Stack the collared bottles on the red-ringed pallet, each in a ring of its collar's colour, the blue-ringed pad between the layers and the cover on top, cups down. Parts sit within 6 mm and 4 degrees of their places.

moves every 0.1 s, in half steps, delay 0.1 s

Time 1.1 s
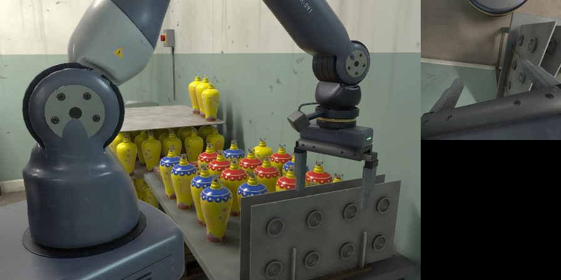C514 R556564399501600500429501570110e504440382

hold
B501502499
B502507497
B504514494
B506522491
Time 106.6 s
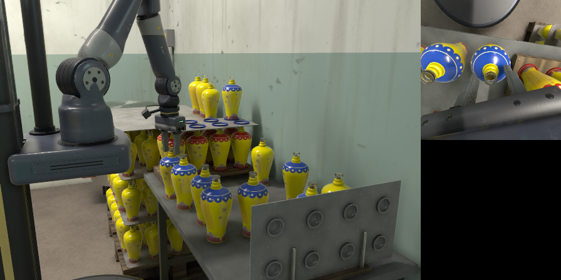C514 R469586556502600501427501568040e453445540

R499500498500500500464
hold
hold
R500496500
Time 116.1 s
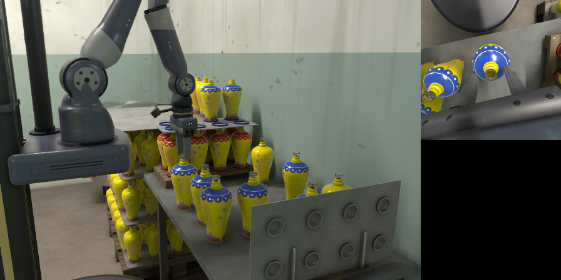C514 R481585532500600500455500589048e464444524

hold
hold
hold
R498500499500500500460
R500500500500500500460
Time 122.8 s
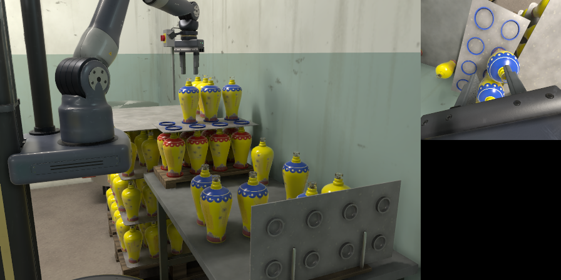C514 R484522607500600500415500553047e440439539

R515542398500516500500
R515550398500518500500
R515552398500518500500
R515552398500520500500
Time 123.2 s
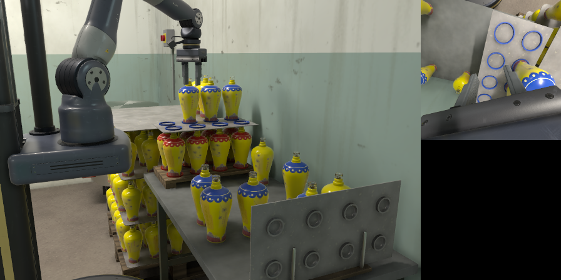C514 R487533586500600501423500563047e439434528

R514550400498520499500
R514552400498522499500
R514550402501522498500
R514550402500524500500
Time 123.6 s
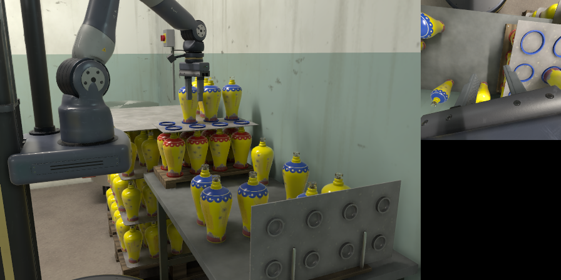C514 R490544564501600501434500575047e440432521

R514552400498526499500
R515552398498528499500
R514550402500528500500
R514552400500530500500
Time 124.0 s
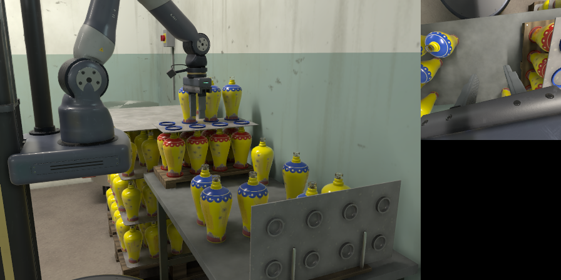C514 R493556542500600500451500587047e445433516

R514552402498532499500
R514550402498532499500
R516552403498534499500
R516550403499534498500
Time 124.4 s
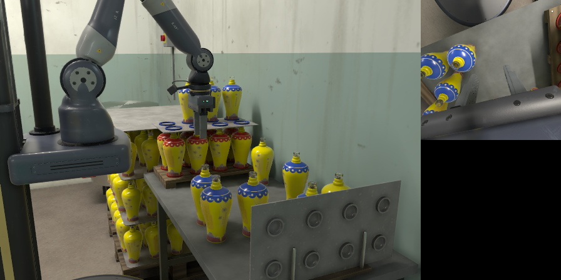C514 R496568521500600500474500597047e455436510

R515548407501532498500
R512540425500526500500
R508528448498518499500
R506514471498510499500
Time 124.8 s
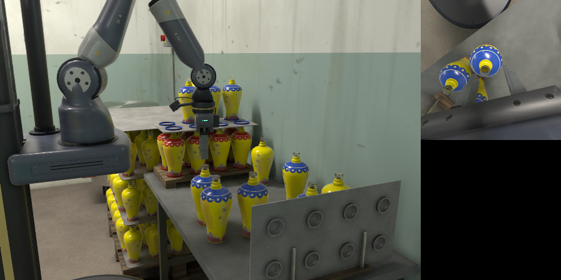C514 R498577504501600500493500600047e464440502

hold
R501500498
hold
hold
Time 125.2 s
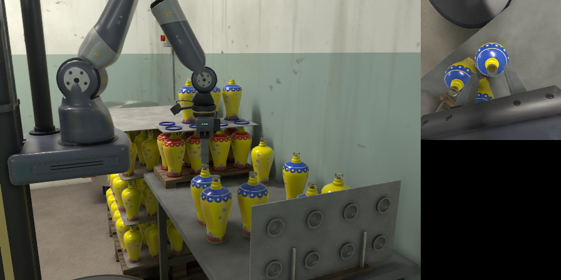C514 R498577503500600500495500600047e465441502

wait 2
R499500502
hold
R499500502
hold
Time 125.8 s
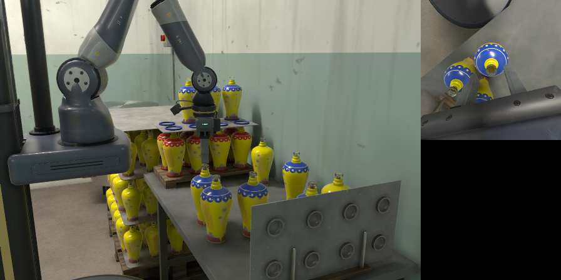C514 R498577503500600500495500600047e465441502

hold
R500520500
R500538500
R500540500
R501528498
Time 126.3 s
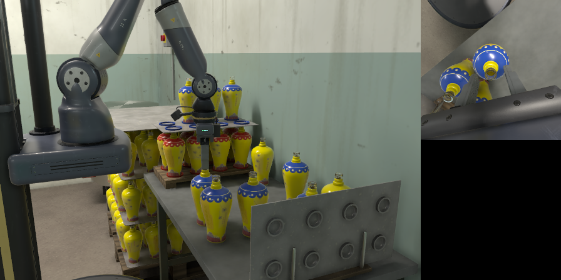C514 R499584503500600500495500600047e471445502

R501516498
hold
hold
hold
R498500499500500500460
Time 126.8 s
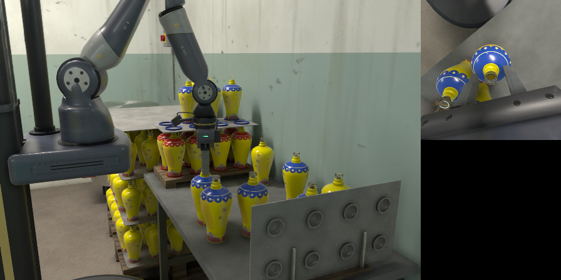C514 R499586503500600500495500600047e473446502

R498500499500500500460
R498498499500500500460
R498498499500500500461
hold
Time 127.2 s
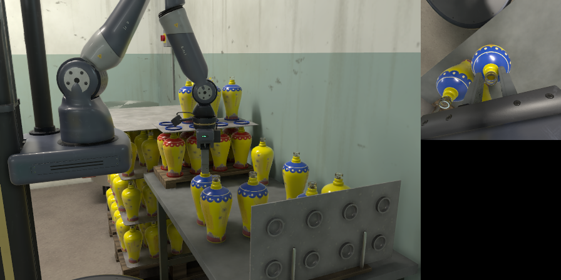C514 R499586503500600500495500600021e473446502

R500500500
hold
hold
R500492500
R500478500
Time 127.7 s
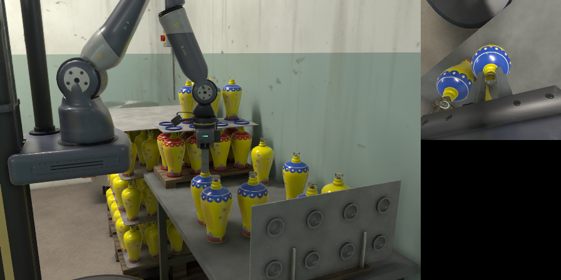C514 R499586503500600500495500600020e472446502

R498454501
R497426505500498500500
R494406513501494498500
R490398520501492498500
